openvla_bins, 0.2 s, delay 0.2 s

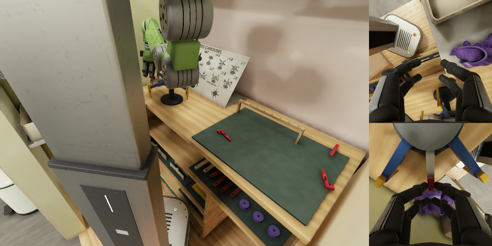R -207 -279 1053, -14 79 59, -12 58 -81, 8, tips 18 -11 147, 18 13 147, -18 9 145, -18 -9 145. L -323 -173 906, 5 79 61, -26 -58 77, 39, tips 18 27 147, 18 -27 146, -18 -27 147, -18 27 146. Base. Camera 558, 0 -80 -60

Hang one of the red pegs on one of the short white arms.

128 129 129 128 128 128 14 128 126 129 128 131 129 128 128 128 128 128 128 128 128 128 128 128 128 79 128 128 128 128 128 128 128 128 128 128 128 128 128 128 128
